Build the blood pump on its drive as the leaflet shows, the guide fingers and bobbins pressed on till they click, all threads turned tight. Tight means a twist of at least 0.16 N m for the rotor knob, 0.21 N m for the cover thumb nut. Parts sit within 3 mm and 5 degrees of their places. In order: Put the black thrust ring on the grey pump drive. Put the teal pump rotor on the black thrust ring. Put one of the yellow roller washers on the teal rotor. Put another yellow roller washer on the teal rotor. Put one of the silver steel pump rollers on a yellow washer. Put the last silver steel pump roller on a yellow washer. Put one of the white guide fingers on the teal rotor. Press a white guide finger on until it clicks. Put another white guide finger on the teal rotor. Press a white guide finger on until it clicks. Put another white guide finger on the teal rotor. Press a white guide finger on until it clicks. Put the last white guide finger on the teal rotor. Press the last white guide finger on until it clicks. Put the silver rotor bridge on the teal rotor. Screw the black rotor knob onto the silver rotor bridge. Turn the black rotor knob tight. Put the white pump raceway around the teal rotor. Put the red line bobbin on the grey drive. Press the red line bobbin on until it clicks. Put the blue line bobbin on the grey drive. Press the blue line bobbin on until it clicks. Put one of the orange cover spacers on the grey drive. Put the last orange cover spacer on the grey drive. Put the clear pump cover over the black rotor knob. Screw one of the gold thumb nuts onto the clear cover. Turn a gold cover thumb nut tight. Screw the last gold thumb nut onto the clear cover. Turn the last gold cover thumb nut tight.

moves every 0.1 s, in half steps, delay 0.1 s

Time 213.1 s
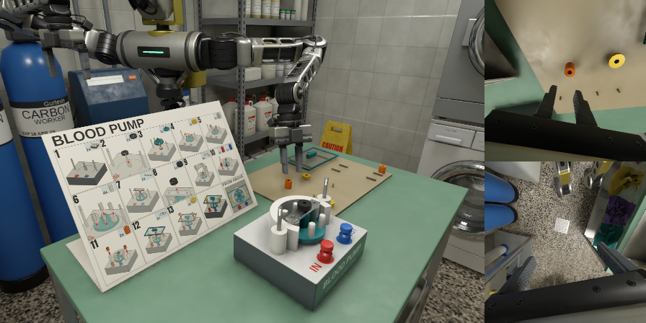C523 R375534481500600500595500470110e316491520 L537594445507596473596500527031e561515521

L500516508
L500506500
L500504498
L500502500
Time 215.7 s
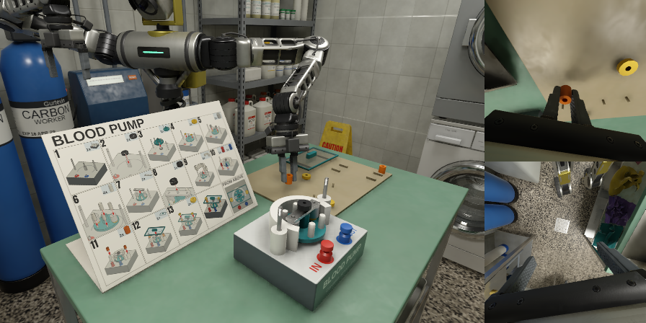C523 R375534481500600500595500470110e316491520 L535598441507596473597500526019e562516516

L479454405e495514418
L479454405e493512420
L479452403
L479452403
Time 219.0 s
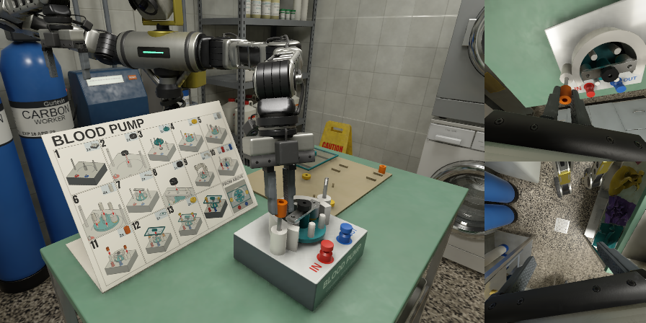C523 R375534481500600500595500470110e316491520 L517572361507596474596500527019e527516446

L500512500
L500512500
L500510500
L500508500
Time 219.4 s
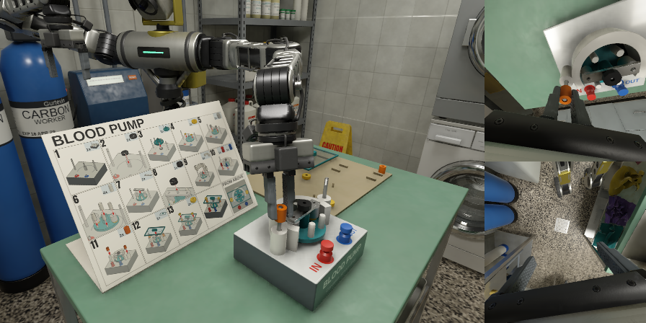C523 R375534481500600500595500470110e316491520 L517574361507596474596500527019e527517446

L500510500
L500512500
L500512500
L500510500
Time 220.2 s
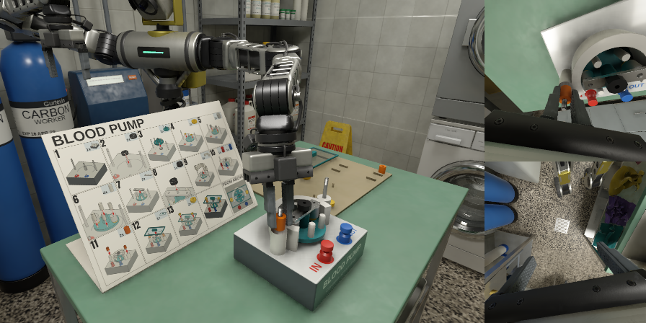C523 R375534481500600500595500470110e316491520 L517579361507596474596500527019e526519446

hold
L500502500
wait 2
L500502500500500500510
L500502500500500500508
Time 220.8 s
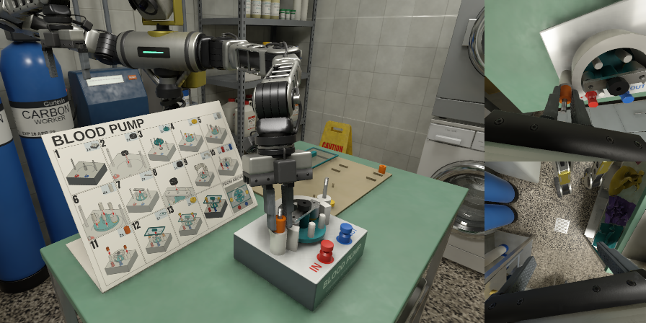C523 R375534481500600500595500470110e316491520 L517580361507596474596500527019e526519446

hold
hold
L500494500
L500484500
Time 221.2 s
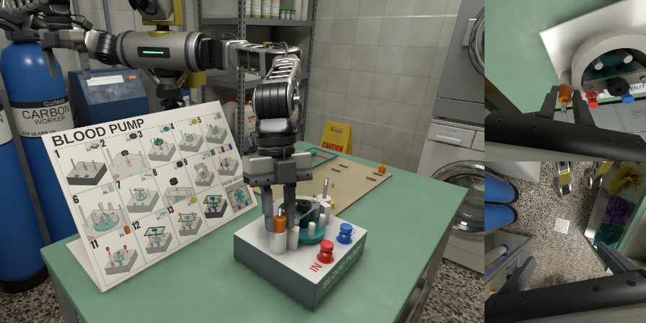C523 R375534481500600500595500470110e316491520 L517580361507596474596500527027e526519446

L500474500
L500468500
L502458500
L502444502
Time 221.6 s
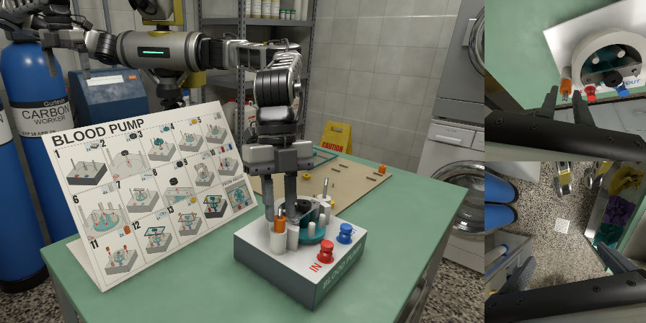C523 R375534481500600500595500470110e316491520 L517574361507596474596500527027e527518446

L517446521502506500504
L542466551504516500500e557482540
L562484570504522500500e576490560
L569496578506524502500
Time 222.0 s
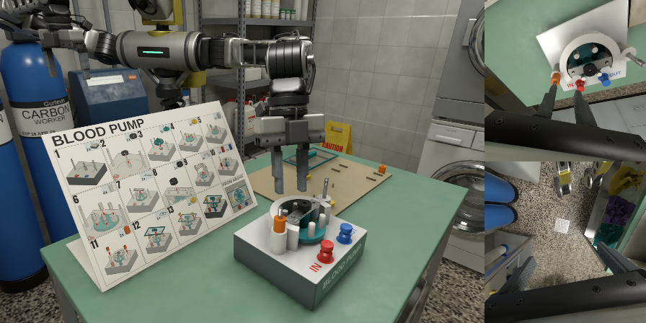C523 R375534481500600500595500470110e316491520 L524564368505597475598499519031e533513451

L569500580506524502500
L567500578506524502500
L569502578506524500500
L569508578506524500500
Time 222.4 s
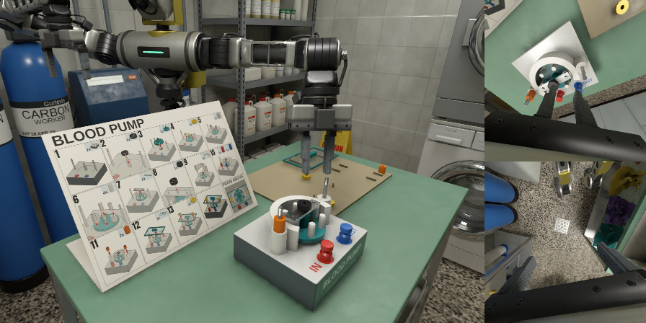C523 R375534481500600500595500470110e316491520 L539564385500598478600500500031e549515467

L569514580506524500500
L567520578506524500500
L567524576506524498500
L567528576506522498500
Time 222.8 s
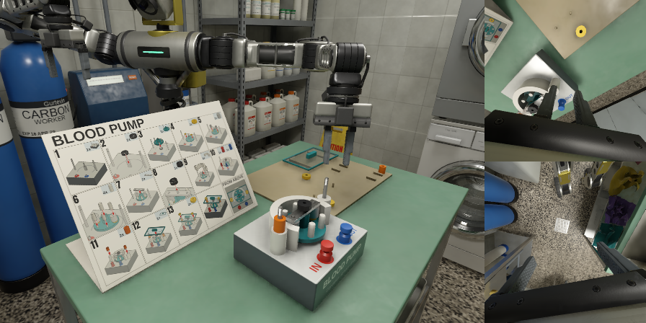C523 R375534481500600500595500470110e316491520 L554567403497598482598500482031e557517483

L567528576506522498500e514512562
L567528578506524498500e510516558
L567526576506524498500
L569526576506524498500
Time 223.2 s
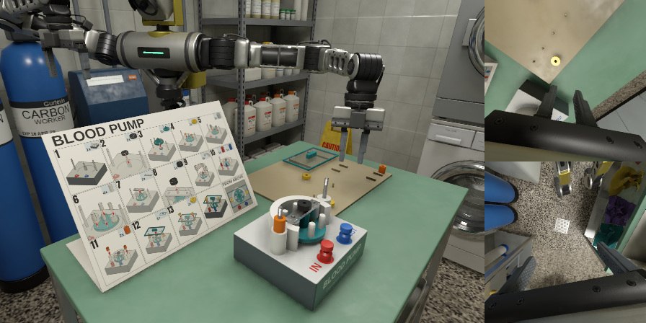C523 R375534481500600500595500470110e316491520 L569573420496599487593499464031e561520497

L569528578506524498500
L569528578506522498500
L567526576506522498500
L569526576504524496500e499512536
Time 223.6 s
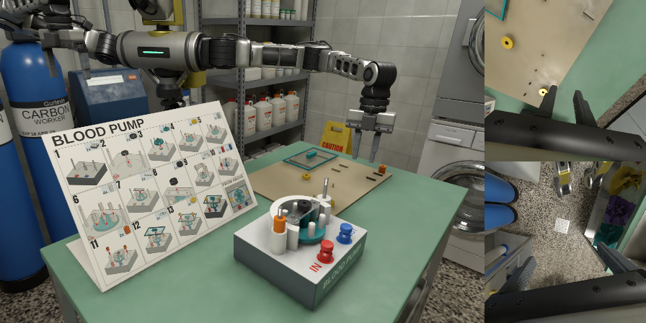C523 R375534481500600500595500470110e316491520 L584580437495600492586500449031e562520508

L569528576504524496500
L567528576504524496500
L569526576504524496500
L569526576504524496500
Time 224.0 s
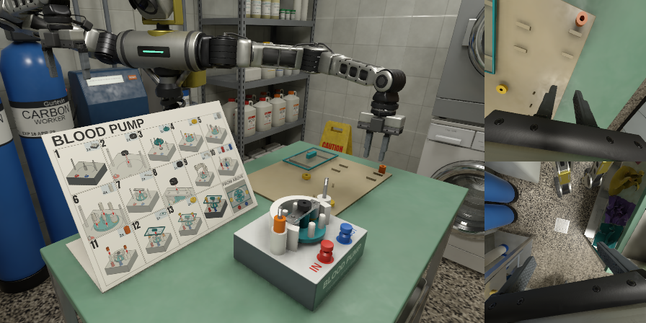C523 R375534481500600500595500470110e315491520 L599586454497600496575500434031e561522516

L567526576504522496500
L566526574504522496500
L558532562504520496500
L541542543504514496500
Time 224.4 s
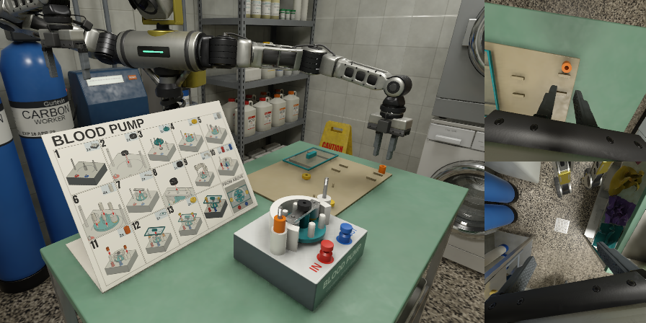C523 R375534481500600500595500470110e315491520 L614592471499600499563500422031e561523518

L523538525502508498500
L508522510
L502510500
L500504498
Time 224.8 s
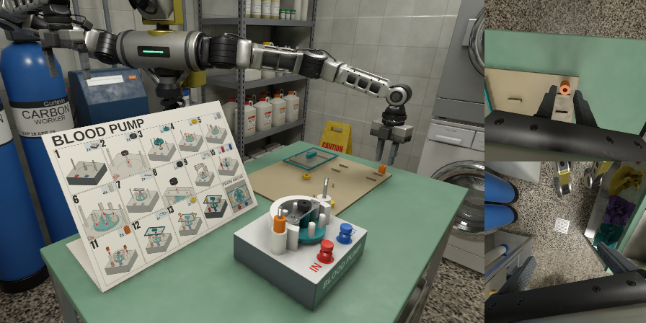C523 R375534481500600500595500470110e315491520 L619598476500600500558500419031e561526516

hold
hold
L500514500
L498528500500502498500
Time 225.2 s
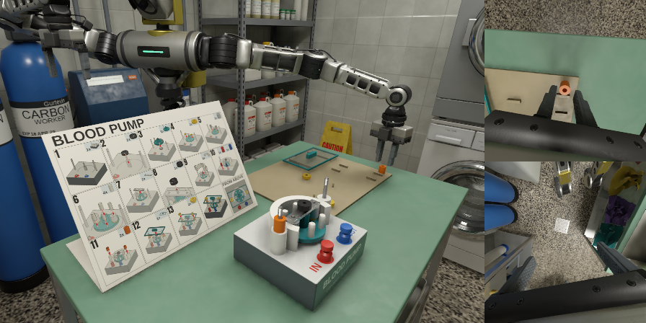C523 R375534481500600500595500470110e315491520 L619599476500600500558500419031e561526515

L498532500
L500528502500500500500
L500518500
hold
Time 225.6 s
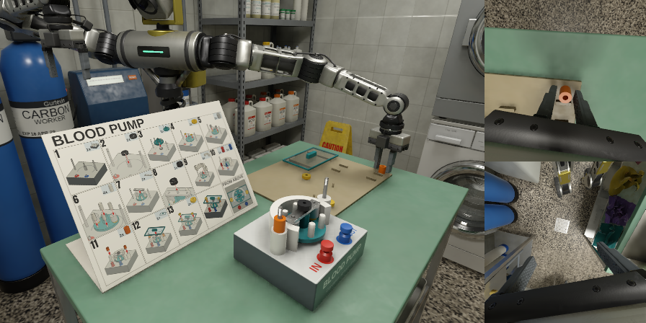C523 R375534481500600500595500470110e315491520 L618606476500600500558500418031e561529514

hold
L500500500500500500469
hold
hold
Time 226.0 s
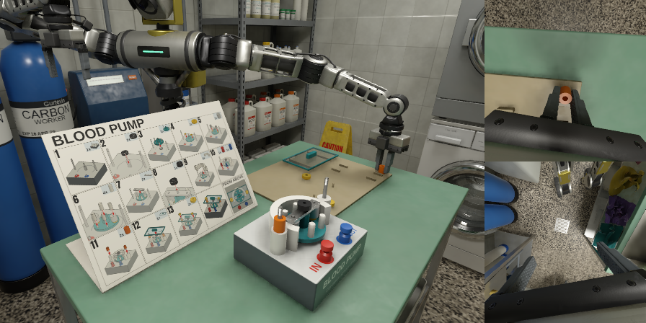C523 R375534481500600500595500470110e315491520 L618606476500600500558500418019e561529514

hold
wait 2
L500488502
L498476498
L483470483500504500500
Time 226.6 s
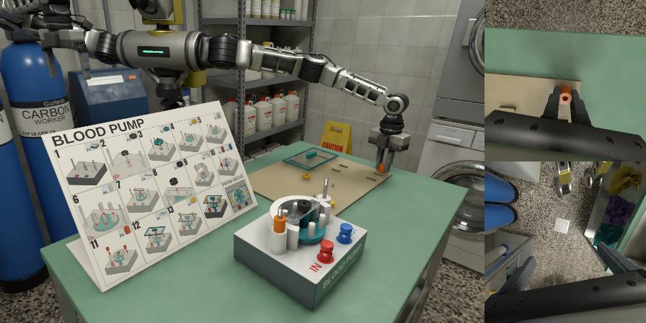C523 R375534481500600500595500470110e315491520 L618604476500600500558500418018e561529514

L467468461500510500500
L452466442500514500500
L440466430500516500500
L435466424500516502500
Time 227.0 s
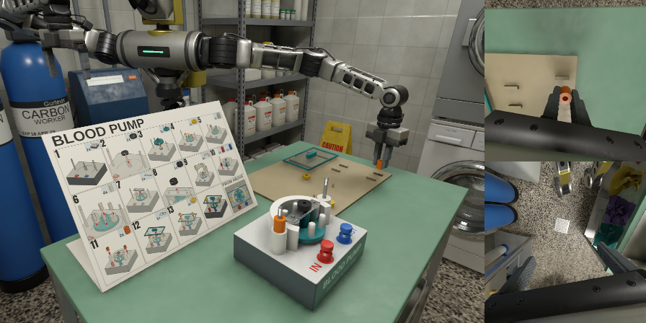C523 R375534481500600500595500470110e316491520 L610597466501600500551500414018e561525517

L433466422500518502500e503494478
L433466422500518500500e503498472
L435464424500518500500
L435464422500518502500
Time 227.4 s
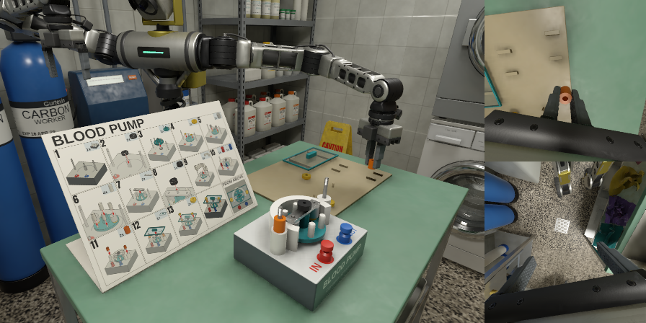C523 R375534481500600500595500470110e316491520 L595589449501600500539500408018e562523513

L435466422500518500500
L433466422500518500500
L433466424500518500500
L435466424500518502500
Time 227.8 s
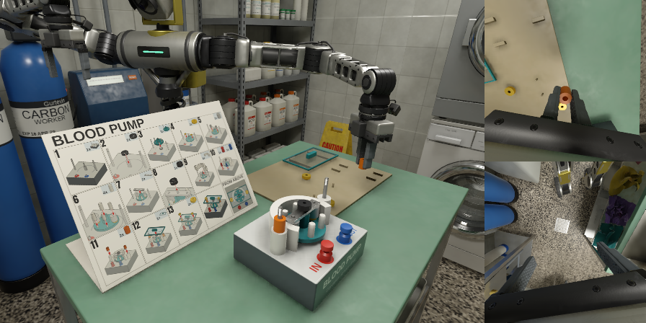C523 R375534481500600500595500470110e316491520 L581581432500600500525500403018e562520502

L435466424500518502500
L435466424500516500500
L435464424500516500500
L435464422498518500500
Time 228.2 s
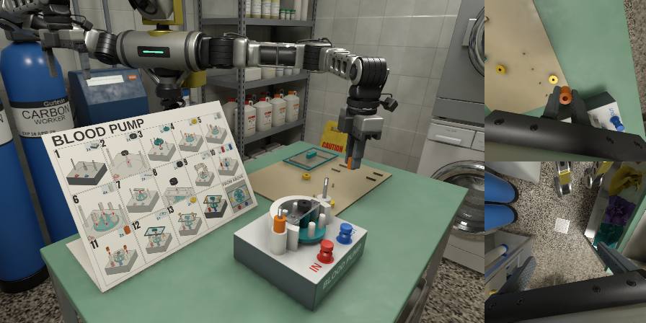C523 R375534481500600500595500470110e316491520 L566574415500600501512501401018e559518488

L435466422498518500500
L435466424500518500500
L440470428500516500500
L448484440500514500500e458486441
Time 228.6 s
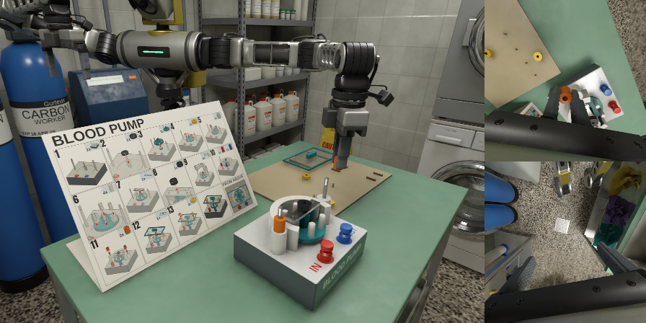C523 R375534481500600500595500470110e316491520 L552566397500600500499500400018e552515471

L462500455500510500500e467490459
L481508477498506500500e483496477
L494510494
L500506500
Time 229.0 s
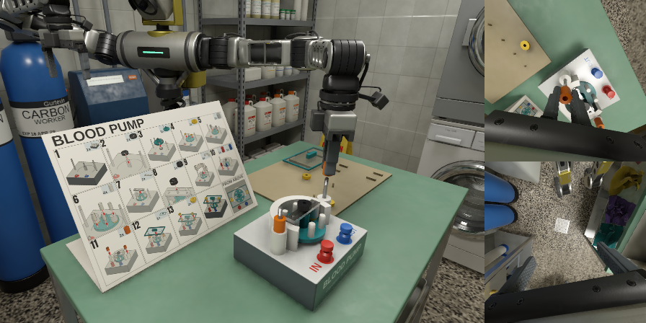C523 R375534481500600500595500470110e316491520 L545566389500600500492500400018e544513461

hold
hold
hold
L500502500
L500504500
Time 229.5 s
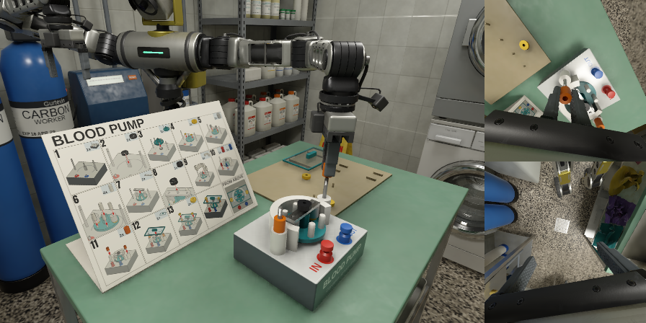C523 R375534481500600500595500470110e316491520 L545566389500600500492500400018e545513462

L500506500
L500508500
L500510502
L500510500
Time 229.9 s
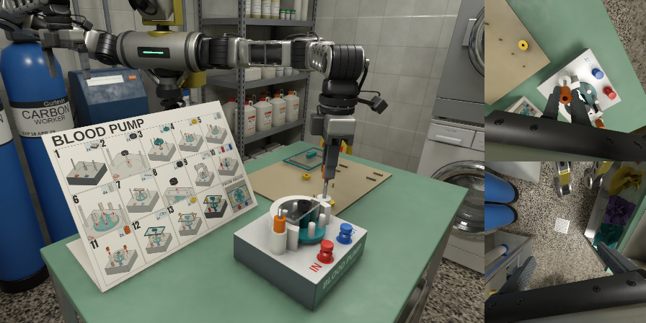C523 R375534481500600500595500470110e316491520 L545568389500600500492500400018e545514462

L500510500
L500510500
L500510500
L500510500
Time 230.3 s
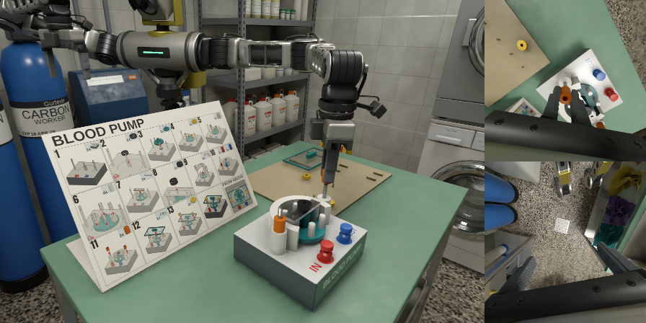C523 R375534481500600500595500470110e316491520 L545570390500600500492500400018e545514462

L500510500
L500510500
L500510500
L500510500
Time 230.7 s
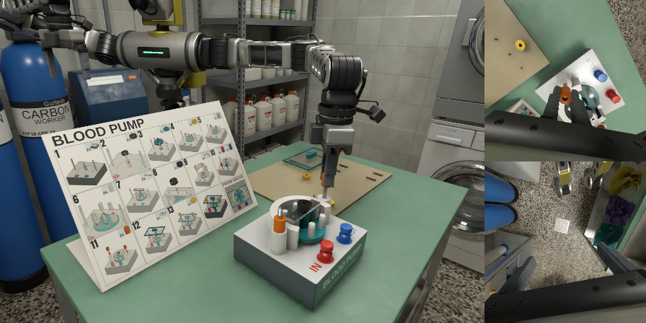C523 R375534481500600500595500470110e316491520 L545573390500600500492500400018e545515462

L500510500
L500510500
L500510500
L500510500
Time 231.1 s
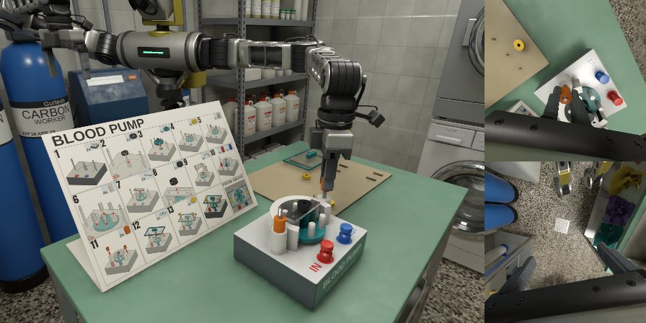C523 R375534481500600500595500470110e316491520 L545575390500600500492500400018e545516462

L500510500
L500512500
L500512500
L500510500
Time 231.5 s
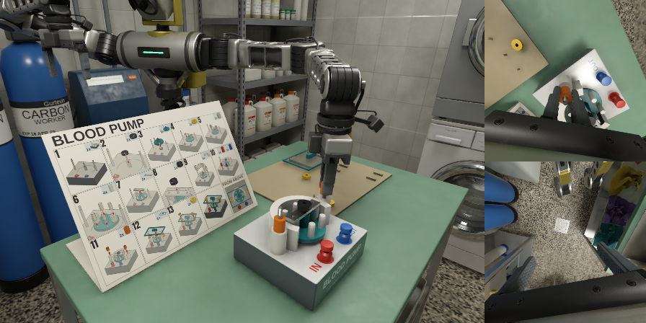C523 R375534481500600500595500470110e316491520 L545577390500600500492500400018e545516462

L500508500
L500510500
L500508500
L500504500
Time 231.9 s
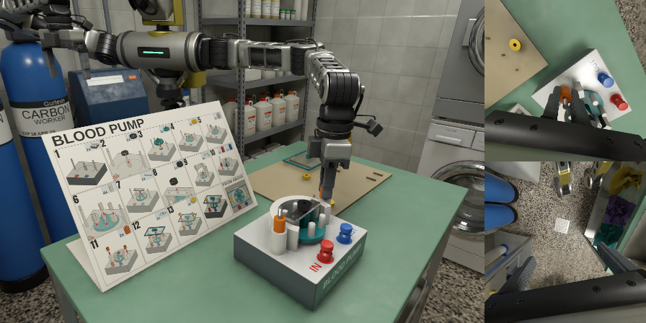C523 R375534481500600500595500470110e316491520 L545580390500600500492500400018e545517461

hold
hold
L500502500502500500510
L500502500502500500508
hold
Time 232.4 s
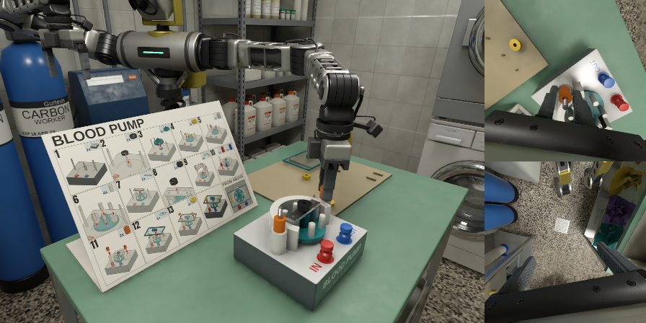C523 R375534481500600500595500470110e316491520 L545580390500600501492501400028e544517461

hold
L500482500
L500452500
L500434500
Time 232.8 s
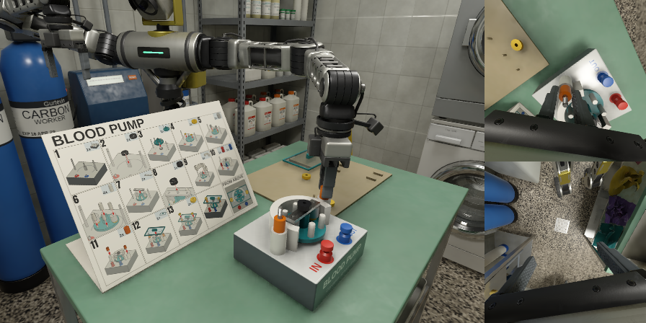C523 R375534481500600500595500470110e316491520 L545577390500600501492501400026e544517461

L500430500
L500448500
L500478500
L500496500
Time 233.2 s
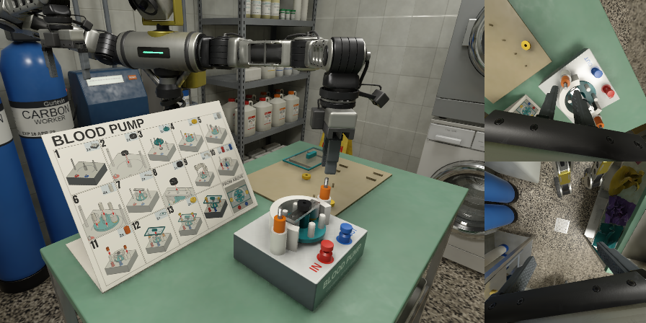C523 R375534481500600500595500470110e316491520 L545564390500600501492501400026e544514461

hold
hold
B500500505
B500500519
B500500536
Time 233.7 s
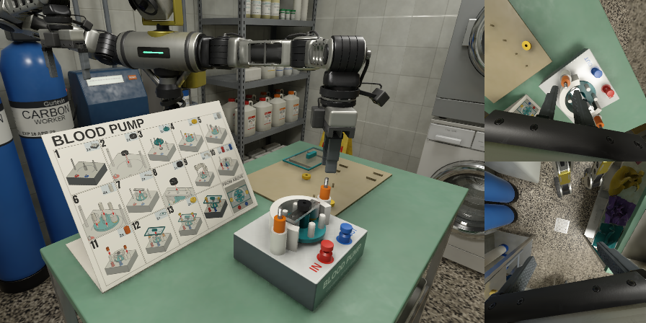C523 R375534480500600500595500470110e316491519 L545564390500600501493501400026e545514462

L504502502 B500500548
R502500500 L504502502 B500500549
B500500539
B500500521
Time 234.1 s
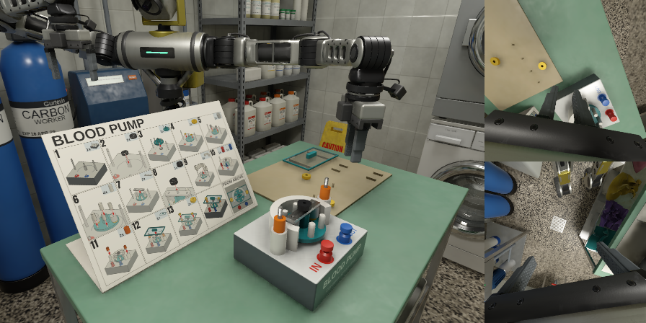C523 R383534473500600500599500483110e319491503 L564564406500600501506501400026e554514476

L498498498
L496498496
hold
hold
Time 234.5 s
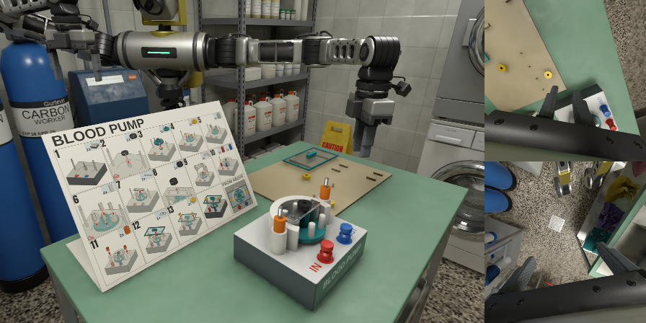C523 R386534471500600500599500486110e321491499 L569564410500600501509501400026e556514480

hold
L499510530500494502497
L496518560500488502500
L497524584498482504500
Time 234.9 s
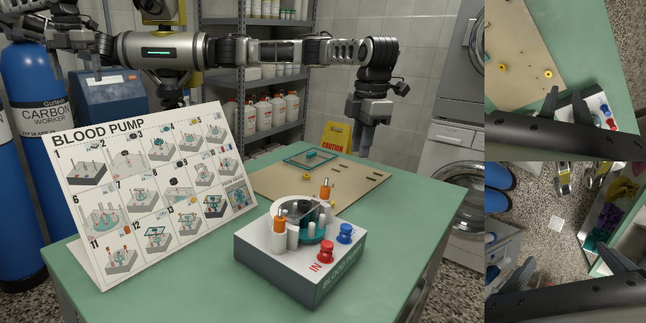C523 R386534470500600500599500486110e321491499 L568565412499600501511501401023e557514483

L497530594498480504500
L495532600500480504500
L495532600500480506500
L495532602498480506500
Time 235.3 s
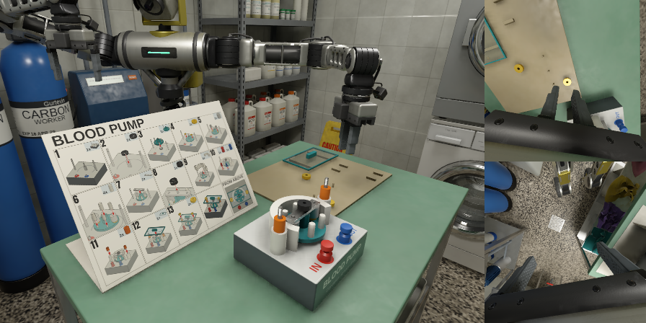C523 R386534471500600500599500486110e321491499 L568571432497600499525500403023e565517505

L495532602498478506500e499516604
L495532600500478504500
L495532598498480504500
L495530600498480504500
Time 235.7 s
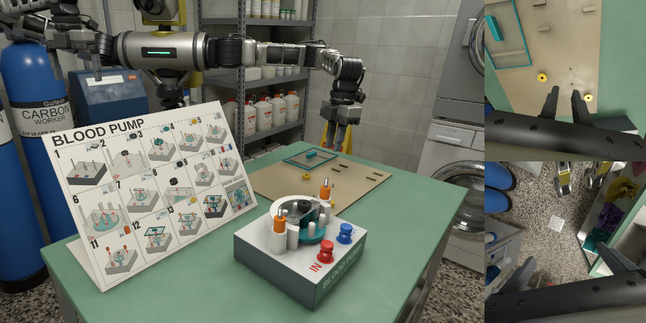C523 R386534471500600500599500486110e321491499 L567578455494600497541500409023e565520528

L495530600498480506500e467512601
L495532600498480506500e459514597
L495532600498480504500e451506596
L497530598498480502500e447500586
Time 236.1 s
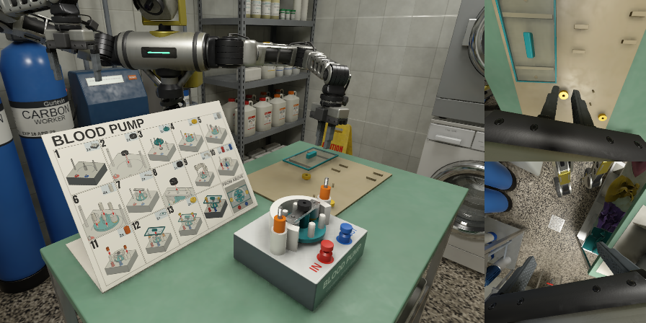C523 R386534471500600500599500486110e321491499 L565585477491599494555500416023e558522551

L497532592498480504500
L497536576500484504500e458484553
L498538554500488502500e477466529
L501528528e492466510
